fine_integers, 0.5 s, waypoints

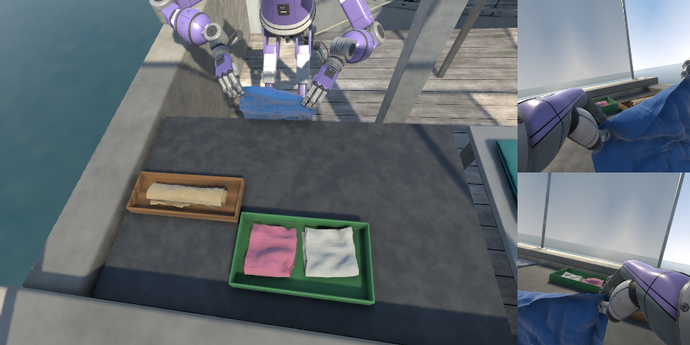R 591 -96 993, 41 47 -78, 89 -1 45, 0, tips 15 46 121, 22 56 124, 4 56 124, -13 53 122. L 583 131 943, 38 -51 -78, -89 2 -45, 0, tips 15 -45 122, 21 -58 125, 4 -59 125, -12 -54 122. Base. Camera 1306 142 1647, -51 -16 -85, -14 98 -11
59127,-9587,99307,-19709,-21950,-10338,0,1487,4601,12134,2221,5616,12450,417,5578,12392,-1269,5254,12196,58306,13124,94330,19061,-22076,10352,0,1522,-4469,12183,2136,-5823,12484,438,-5863,12478,-1235,-5439,12165,0,0,0

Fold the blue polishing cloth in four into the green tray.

63668,-9478,97068,-19923,-22598,-11893,0,1812,6135,11349,2058,4443,11967,447,5084,12182,-1270,5246,12197,62874,13182,92286,18753,-22674,11890,0,1738,-6196,11379,2039,-4624,12024,415,-5236,12200,-1236,-5433,12166,6,6,-1
